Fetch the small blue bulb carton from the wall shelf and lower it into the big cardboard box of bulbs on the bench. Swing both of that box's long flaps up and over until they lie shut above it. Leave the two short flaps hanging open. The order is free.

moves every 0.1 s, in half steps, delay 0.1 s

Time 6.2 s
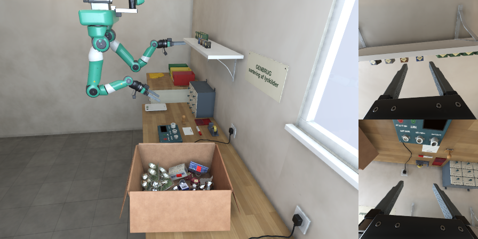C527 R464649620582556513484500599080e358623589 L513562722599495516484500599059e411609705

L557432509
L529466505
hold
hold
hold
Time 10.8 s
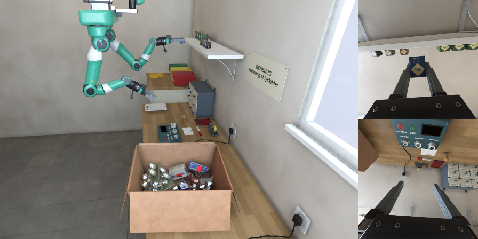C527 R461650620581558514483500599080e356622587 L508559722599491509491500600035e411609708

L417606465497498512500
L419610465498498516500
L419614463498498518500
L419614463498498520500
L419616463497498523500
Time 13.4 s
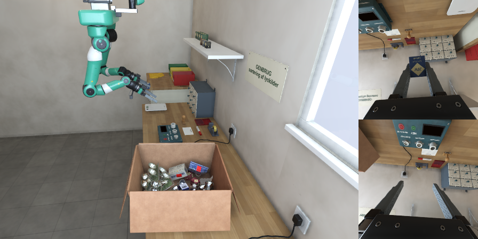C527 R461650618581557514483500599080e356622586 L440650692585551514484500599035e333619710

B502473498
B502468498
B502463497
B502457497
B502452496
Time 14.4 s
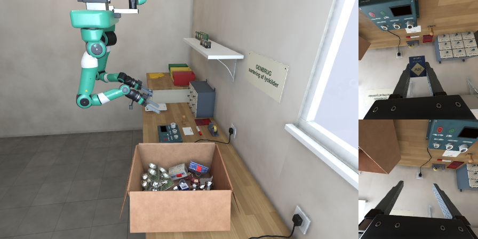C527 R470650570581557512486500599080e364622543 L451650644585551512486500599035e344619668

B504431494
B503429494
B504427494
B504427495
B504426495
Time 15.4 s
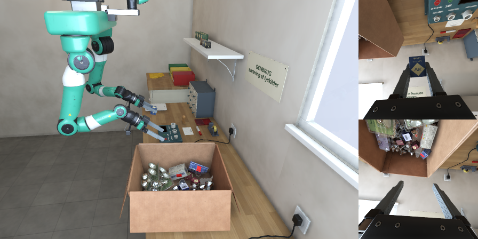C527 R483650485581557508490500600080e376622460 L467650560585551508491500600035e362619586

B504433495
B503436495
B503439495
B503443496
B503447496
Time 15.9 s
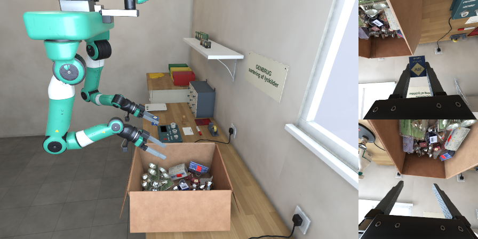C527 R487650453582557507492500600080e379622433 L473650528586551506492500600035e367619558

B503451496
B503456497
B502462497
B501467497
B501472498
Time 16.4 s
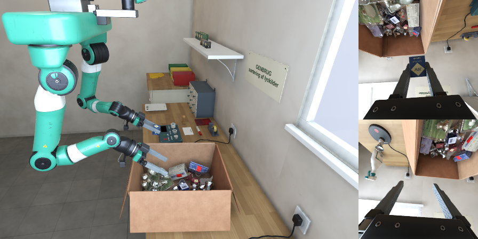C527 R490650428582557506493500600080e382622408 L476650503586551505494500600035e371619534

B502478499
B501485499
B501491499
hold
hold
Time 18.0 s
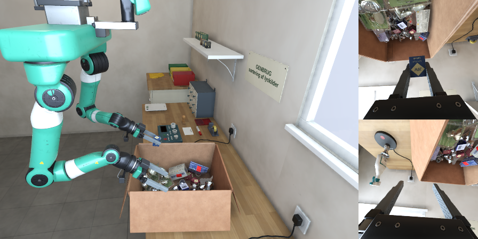C527 R491663419582557505493500600080e383634397 L478663494586551505494500600035e373630523

R500530500e502546500 L500530500e500546500
hold
R500504500
hold
L500502500
hold
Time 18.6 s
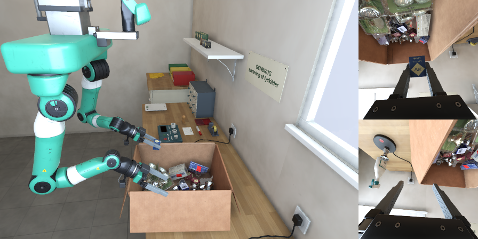C527 R491667419582557505493500600080e383639397 L478667494586551505494500600035e373636523

hold
L532526484500498502500
L565552466499496506500
L591570453499496508500
L593574451499496512500
L591576451498496516500
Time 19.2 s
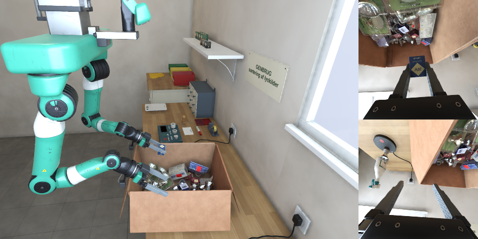C527 R491667419582557505494500600080e383639397 L487674490584553506492500600035e382640517

L591578451498496518500
L587580454497496523500
L580584459497496527500
L567588470497496527500
L554592478499498522500
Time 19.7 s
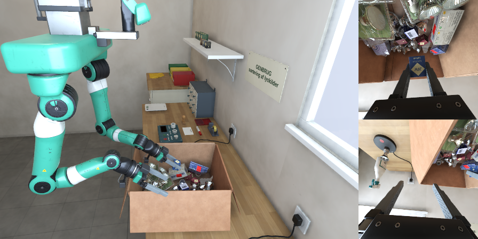C527 R491667419582557505494500600080e383639397 L506691480576565508489500599035e406644502

L541594489498500514500
L530590497499500508500
L518572500498500504500
L508550501
L504534500
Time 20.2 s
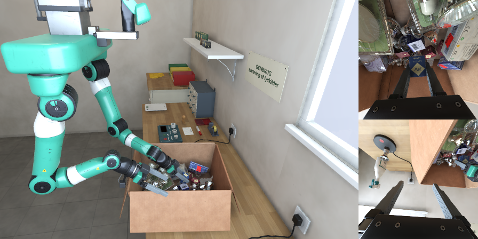C527 R491667419582557505494500600080e383639397 L516712477568572509488500599035e425640494

L502526500
L502516500
L500508500
hold
hold
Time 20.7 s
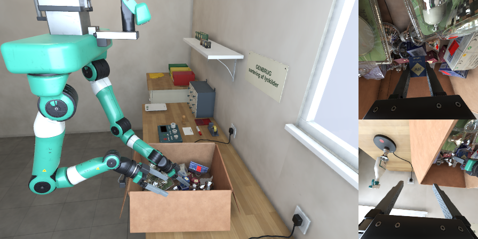C527 R491667419582557505494500600080e383639397 L517716477568573508488500599035e427639493

hold
L500500500500500500513
hold
hold
hold
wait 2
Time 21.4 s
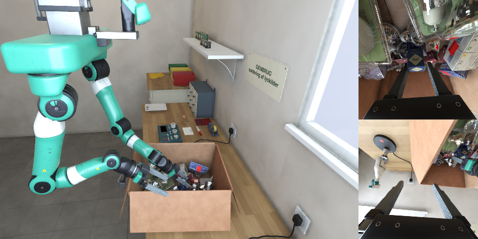C527 R491667419582557505493500600080e383639397 L517716477568573508488500599048e427639493

L498490500
L492470499
L486444500500500498503
L480422498502500496500
L478402499503500490505
L478386501504500479500
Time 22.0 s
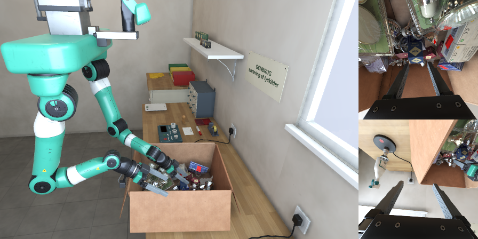C527 R491667419582557506493500600080e383639397 L514706477569572508488500599053e418642497

L472378505503500471505
L466376516504502465500
L455386531504502467507
L442402551503502473500
L431422568502504486508
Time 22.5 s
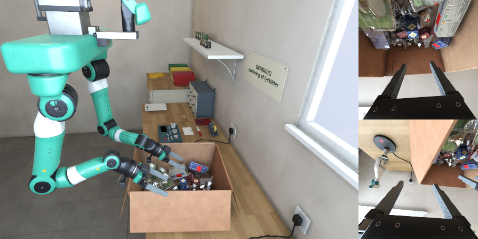C527 R491667419582557506493500600080e383639397 L506680480582556509489500599065e401644505

L423442581502506496500
L420456588500506504507
L416462590499506508500
L430470573499504508500
L459482543
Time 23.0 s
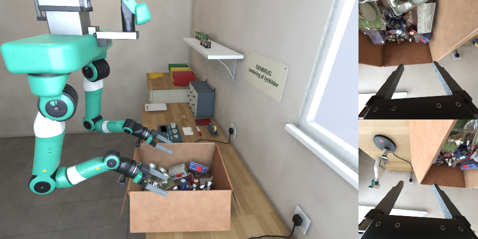C527 R491667419582557506493500600080e383639397 L489669498583556505494501600080e378640511

hold
hold
L500500502
hold
B497501500
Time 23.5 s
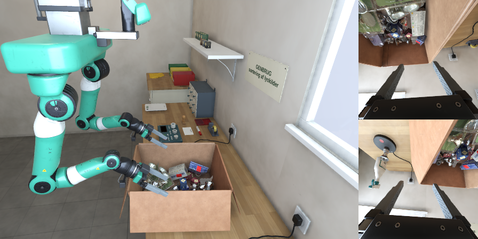C527 R491667419582557505493500600080e383639397 L486667501582557504494500600080e376639510

B488504500
B475507500
B462510499
B452513499
B444516499
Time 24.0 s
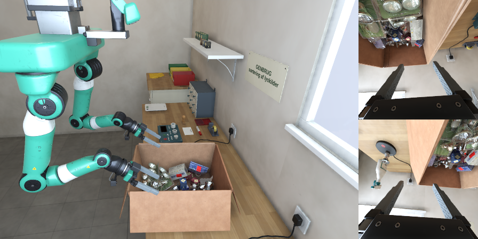C527 R479667421582557505494500600080e373639399 L474667503582557504494500600080e366639512

B440517499
B440517499
B443516499
B448514499
B457511499
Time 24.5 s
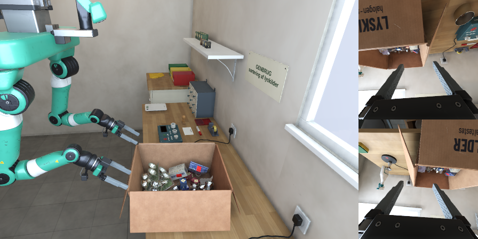C527 R446667428582558505494500600080e341639406 L442667510582557504495500600080e335639519

B468508500
B481505500
hold
hold
R502528464499500506500 L500530532501500506500 B500500500
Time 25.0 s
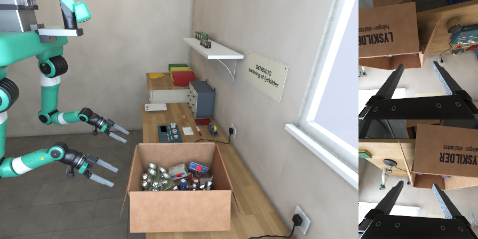C527 R434667430582557505494500600080e326639409 L429667513582557504495500600080e320639522

R496558430499502512500 L494560567499502512500
R493582404500502516500 L491582594500502516500
R498586400500502514500 L499586595498502514500
R508594411499502512500 L508594584500500514500
R516604426499502512500 L516604569499500512500
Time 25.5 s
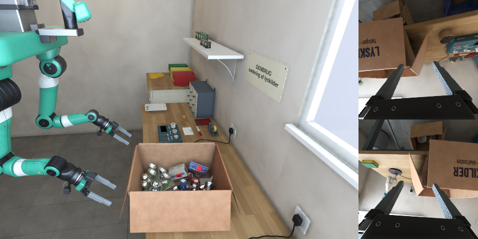C527 R434681414576564504495499600080e326640420 L429681528577564502496501600080e322640512

R529612452 L529610545
R539614473 L539612526
R551602492 L552600512
R562584499 L561582505
R570560500498500502500 L571556506
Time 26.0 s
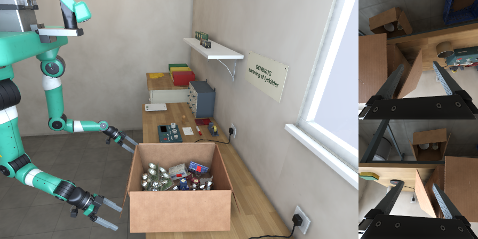C527 R443706406574567504495499600080e343644420 L439706536574567502496501600080e339644514

R572538494 L570534512
R555512467 L553508536
R535490440 L529488561
R515472418 L508466584
R507456407 L501448595
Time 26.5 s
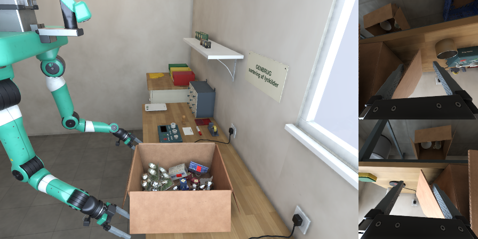C527 R454710400573568504495500600080e355644416 L448709543574567502496501600080e350644519

R509432404500502496500 L499424595502500496500
R507412407499502490500 L500404589503500490500
R509388422499502478500 L502384568501500478500
R510372445500502468500 L503370546502498468500
R509360473501502460500 L504360516502498462500
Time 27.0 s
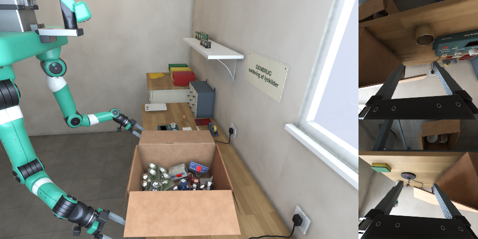C527 R455692381578562504495500600080e358644413 L448690561579561502497501600080e353643522

R508356499501500458500 L505358489502498462500
R505358528502500462500 L506364463502500466500
R502364550502500470500 L505372443501500472500
R499380575502500480500 L505388421500500480500
R497396595501500488500 L505404403
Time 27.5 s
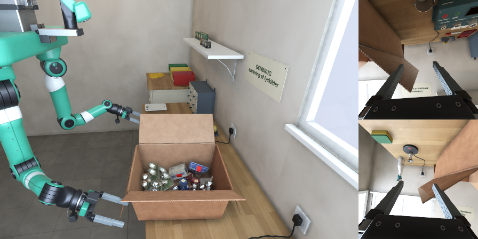C527 R456662384592540504496500600080e352644417 L449661556592540504496500600080e346644517

R497420613502500496500 L505426387
R496440623502500500500 L506446377500502500500
R493468632500498504500 L505472371498502504500
R492490636501498508500 L505494369499502506500
R491518634501498510500 L503520369499502508500
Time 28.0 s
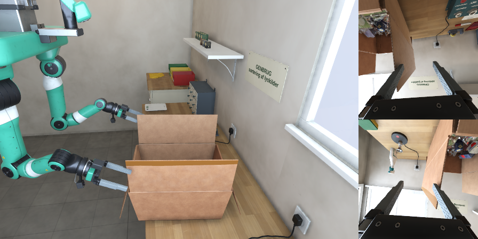C527 R455648409592539503496500600080e343644420 L450648531592539504496500600079e338644515

R493540628501498510500 L503542373499502508500
R493564616499498512500 L503564387499502512500
R492578604500498514500 L503578401498502514500
R494588583500498516500 L501588419498502516500
R493590565500498516500 L501588437498502516500
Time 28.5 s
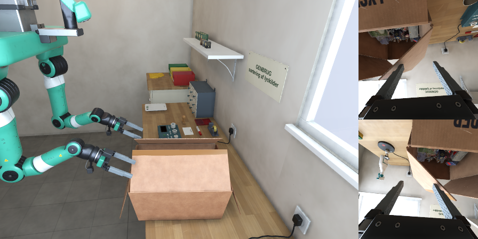C527 R454659435588547503496500600080e343644415 L451659505588547504496500600079e339644519

R495572541500500514500 L499570458500500514500
R497548525499500510500 L499546476499500510500
R497532510501500508500 L499532490499500508500
R498528504501498506500 L498528498499502506500
R500522500501498506500 L498524500
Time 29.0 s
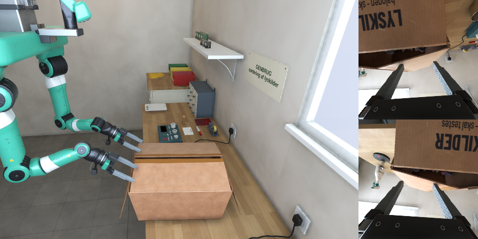C527 R453672443584555503496500600080e346644415 L451672498584554503496500600080e343644518

R500518500 L500520500500500504500
R500514500500500504500 L500514500500500504500
R498512500500500504500 L500510500500500504500
R498510500 L498508500498500504500
L500506500
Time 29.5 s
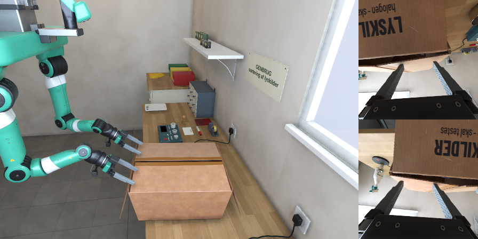C527 R453676443582557504495500600080e347644415 L451676498582556503496500600080e343644518

R500506500498500502500 L500506500
L500504500500500502500
R500504500500500502500 L500504500
R500504500500500502500 L500504500
hold
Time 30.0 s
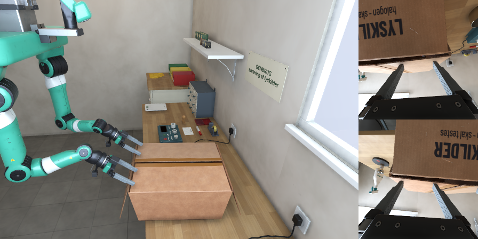C527 R453677443581558504495500600080e347644415 L451677498581558503496501600080e344644518

L500502500
hold
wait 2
R481462494501500492500 L480462502501500492500
R458430489502500484500 L457428509500500484500
R428424472500500484500 L424424521500500484500
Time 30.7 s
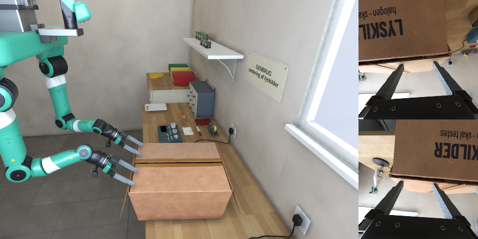C527 R452676442582558504495500600080e346644415 L450676498582557503496500600080e343644518

R409446458501500490500 L405446533501500488500
R395464448 L392466543
R397476446500500502500 L392476545500500498500
R427486462 L425486533
R465492480 L464492518
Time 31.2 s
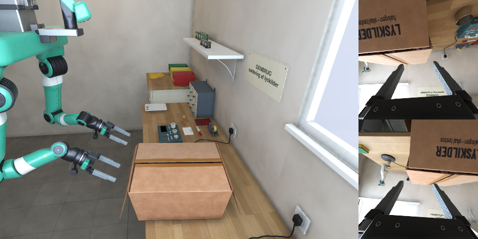C527 R431664433585553504495500600080e323637404 L428664506586551502497501600080e318638529

L493498505
hold
hold
hold
hold
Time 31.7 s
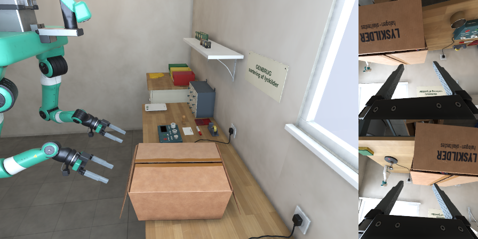C527 R429663431585553504495500600080e322637403 L426663507586551503496501600080e317637530

hold
hold
hold
hold
hold
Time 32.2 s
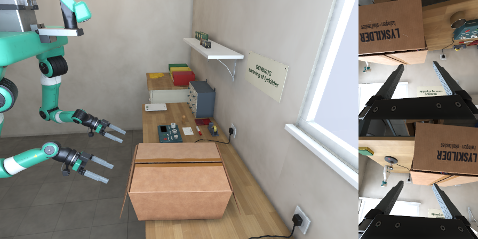C527 R429663431585553504495500600080e322637403 L426663507586550503496501600080e317637530

hold
hold
hold
hold
hold
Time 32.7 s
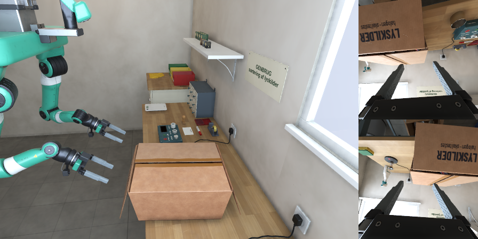C527 R429663431585553504495500600080e322637403 L426663507586550503496501600080e317637530

done
